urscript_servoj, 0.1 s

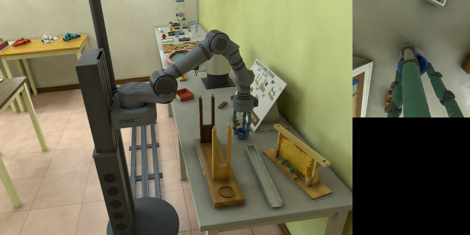R joints 25 -36 53 100 -8 31 31, 587 3 40, 1 0 -100, -49 -87 -1, 55. Torso joints 783. Base. Camera 169 -1244 865, 6 87 -49, 99 -10 -7
servoj([0.4429, -0.6210, 0.9227, 1.7382, -0.1333, 0.5479, 0.5433])
rq_move(145)
set_torso([0.783])
set_base([0.000, 0.000, 0.0000])

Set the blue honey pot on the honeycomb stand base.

servoj([0.4527, -0.6147, 0.8661, 1.7628, -0.1436, 0.5856, 0.5481])
rq_move(161)
set_base([0.000, 0.000, -0.0001])
